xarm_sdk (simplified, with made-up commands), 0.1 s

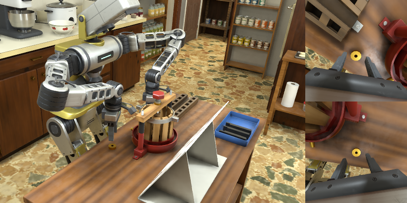R 275 -173 76, -1 0 -100, 39 -92 0, 57. L 286 146 36, 0 0 -100, 39 -92 0, 56. Base. Camera 891 -1066 764, -40 81 -44, 88 47 7
right.set_servo_cartesian([274.5, -172.9, 76.5, -179.8, 0.3, 23.1])
right.set_gripper_position(438)
left.set_servo_cartesian([286.4, 146.2, 36.1, -179.9, 0.0, 22.9])
left.set_gripper_position(430)
base.move(0.0, 0.0, 0.0)

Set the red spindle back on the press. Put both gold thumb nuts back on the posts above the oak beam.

right.set_servo_cartesian([274.5, -173.9, 44.5, -179.8, 0.2, 24.0])
left.set_servo_cartesian([286.4, 146.3, 36.1, -179.9, 0.0, 22.9])
